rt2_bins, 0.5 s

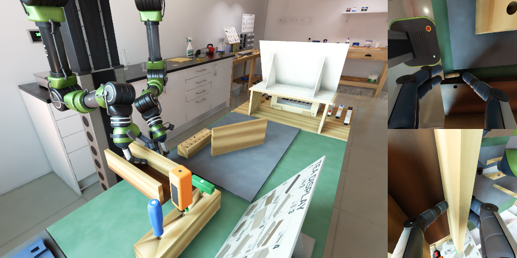R 434 -175 116, 28 39 -88, 0 92 40, 13, tips 0 -16 145, 12 13 147, -12 15 147. L 358 -48 21, 0 0 -100, 98 -19 0, 38, tips 0 28 145, 12 -27 147, -12 -27 147. Base. Camera 932 -538 534, -55 70 -46, 79 61 -1

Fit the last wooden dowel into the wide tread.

0 128 128 128 128 128 128 255 128 128 128 128 128 128 128 128 128 128 128 125 128 128 128 196 128 124 128 128 132 128 128 132 128 128 128 128
